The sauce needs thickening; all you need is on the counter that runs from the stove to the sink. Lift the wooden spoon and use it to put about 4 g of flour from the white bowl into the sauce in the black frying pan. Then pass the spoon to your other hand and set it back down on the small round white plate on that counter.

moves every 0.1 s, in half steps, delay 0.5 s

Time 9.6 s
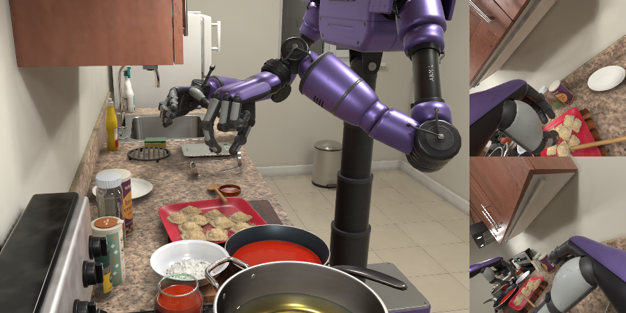C519 R466604687546524415416481449168t526481716i537682718m507683719r478684713l451681680e557606841 L495605580483596478589525539033t526448717i541389720m511389719r483430616l463432604e639595555

L496550514501508498500
L501540506503504502500
L503526502
L503510499
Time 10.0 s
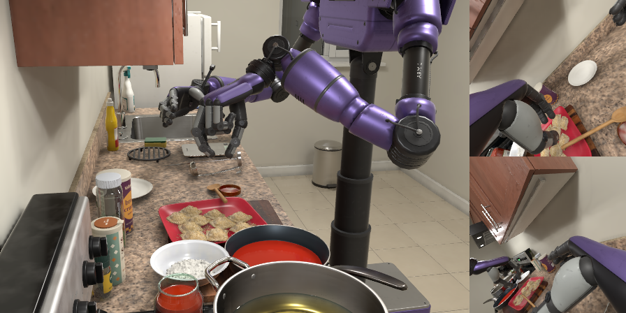C519 R466604687546524415416481449168t526482716i537682718m507683719r478684713l451681680e557606841 L491612589496597477597510523033t526448717i541389720m511389719r483430616l463432604e625592554

hold
hold
hold
hold
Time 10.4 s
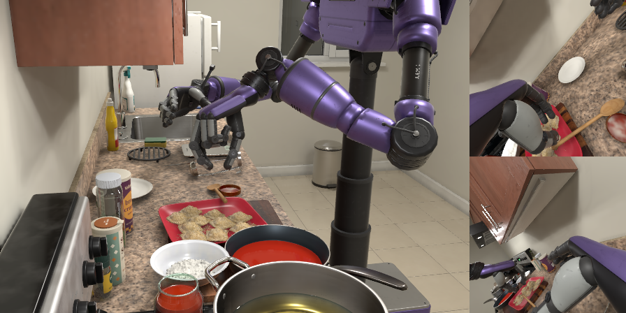C519 R466604687546524415416481449168t526482716i537682718m507683719r478684713l451681680e557606841 L490622591499597477598506518033t526448717i541389720m511389719r483430616l463432604e625593556

hold
hold
L504496501
hold
hold
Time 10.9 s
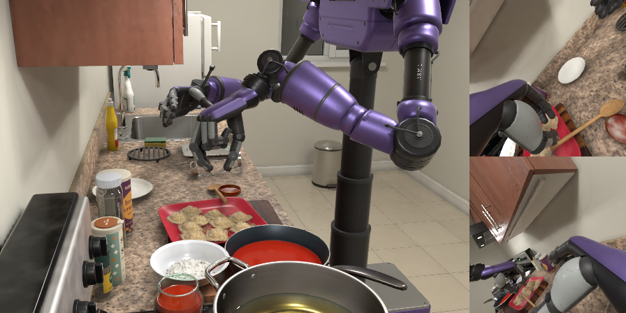C519 R466604687546524415416481449168t526482716i537682718m507683719r478684713l451681680e557606841 L490622591497597478598507518033t526448717i541389720m511389719r483430616l463432604e627594556

hold
L506512494
L512526486
L515544477
L519556472499500502500
L520560470
